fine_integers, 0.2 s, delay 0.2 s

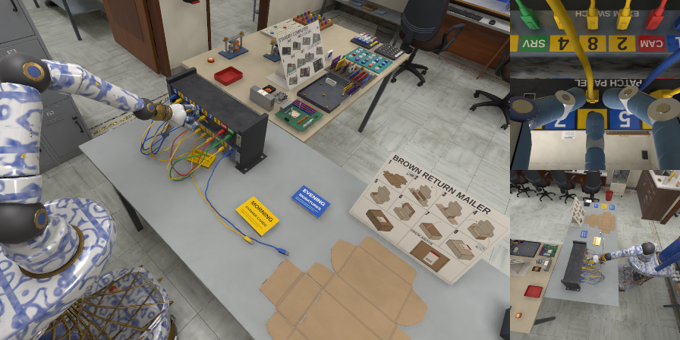R 699 155 191, 80 -1 -60, 31 86 40, 18, tips 0 -18 146, 15 8 146, -14 8 146. Base. Camera 166 -582 944, 52 38 -77, 67 -74 8
69872,15515,19068,5886,21544,2807,1796,0,-1808,14642,1471,845,14609,-1367,811,14617,0,0,0

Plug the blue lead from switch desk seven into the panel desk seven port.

64463,14467,22613,7109,21268,2216,2268,0,-1908,14642,1654,971,14628,-1670,994,14649,-32,-3,3
